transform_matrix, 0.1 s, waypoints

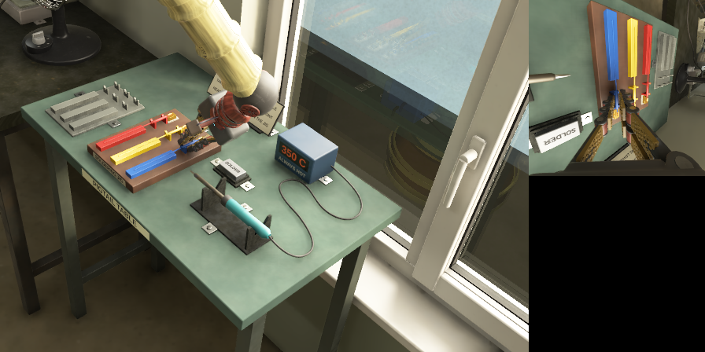R 647 215 47, -21 58 -79, -27 74 62, 10. Base. Camera 286 -793 882, 36 67 -65, 91 -39 10
matrix: -0.940 -0.271 -0.208 0.647 -0.342 0.739 0.580 0.215 -0.003 0.616 -0.788 0.047; gripper: 0.010
base: 0.000 0.000 0.000

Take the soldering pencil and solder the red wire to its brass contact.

matrix: -0.941 -0.271 -0.201 0.651 -0.338 0.744 0.577 0.198 -0.007 0.611 -0.791 0.091
base: 0.001 0.000 0.000
